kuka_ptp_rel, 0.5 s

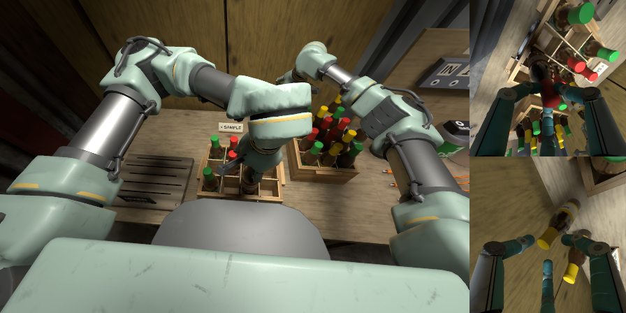R joints 82 23 -76 61 80 -79 -60, 768 -185 208, 57 2 -82, -45 85 -29, 50, tips 0 -33 146, 29 17 146, -28 17 146. L joints 96 2 -81 129 -141 133 142, 331 -31 264, 28 4 -96, 40 91 15, 21, tips 0 19 146, 15 -10 145, -16 -9 145. Torso joints 384. Base. Camera 99 4 628, 57 4 -82, 7 -100 0

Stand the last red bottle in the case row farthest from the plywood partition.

R: PTP_REL {A1 0.00, A2 0.03, A3 0.00, A4 0.08, A5 0.00, A6 -0.02, A7 0.05}
R: GRIP(49.9)
L: PTP_REL {A1 -5.69, A2 0.05, A3 -7.23, A4 0.68, A5 -6.65, A6 -3.51, A7 2.86}
L: GRIP(5.9)
L: SET_index({index_x 1.1, index_y -0.9, index_z 1.0})
